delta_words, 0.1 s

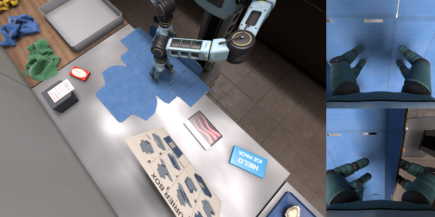R -10 711 621, -6 100 -4, 74 7 66, 42, tips 18 -29 113, 19 30 114, -19 30 114, -19 -28 113. L -24 741 445, 0 100 0, -74 0 -68, 76, tips 19 47 131, 19 -45 131, -19 -45 131, -19 47 131. Base. Camera 1577, -2 95 31, 100 2 0

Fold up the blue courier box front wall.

R left 38 down 8 near 19 tipaway 6 tipright 8 close 2t500500500i500498498m500497498r500500500 L right 1 down 11 tipaway 0 close 1t499498500i500499501m500498501r500500500 B500500500
